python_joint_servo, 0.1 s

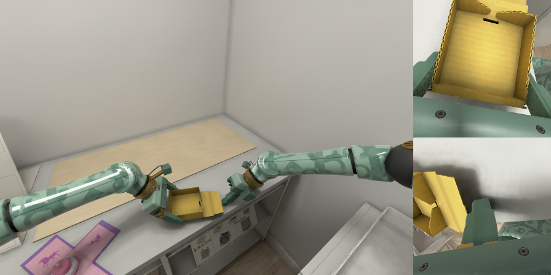R joints 95 46 -116 93 139 -42 30, 503 -145 17, 1 64 -77, -1 -77 -64, 0. L joints 78 32 -87 92 111 -59 -25, 507 22 40, -1 -61 -79, -100 1 0, 98. Torso joints 276. Base. Camera 179 -16 530, 81 -15 -56, -18 -98 0
right.servo_j([1.659, 0.805, -2.026, 1.626, 2.428, -0.736, 0.530])
right.gripper.move(0.000)
left.servo_j([1.369, 0.560, -1.516, 1.598, 1.939, -1.037, -0.428])
left.gripper.move(0.098)
torso.move(0.276)
base.move(0.000, 0.000, 0.000)

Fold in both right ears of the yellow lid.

right.servo_j([1.672, 0.780, -2.032, 1.634, 2.410, -0.716, 0.563])
left.servo_j([1.355, 0.556, -1.516, 1.588, 1.930, -1.029, -0.440])
left.gripper.move(0.094)
